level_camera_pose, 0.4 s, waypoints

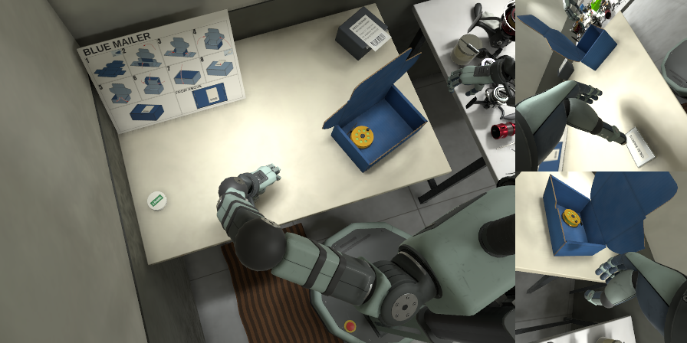R 579 1148 580, 1 100 0, -95 1 31, 33, tips 12 17 104, 18 62 105, 3 62 105, -11 63 102. L 15 1187 306, 0 100 1, -74 0 -67, 79, tips 13 6 104, 18 -86 105, 3 -86 105, -11 -87 102. Base. Camera 1291, -1 96 28, 100 1 0
R645787395501600500405501531033t500500500i500500500m500500500r500500500 L504797326500600501426500433079t500500500i500500500m500500500r500500500 B500500500

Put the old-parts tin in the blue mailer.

L490807324500600501422500437079
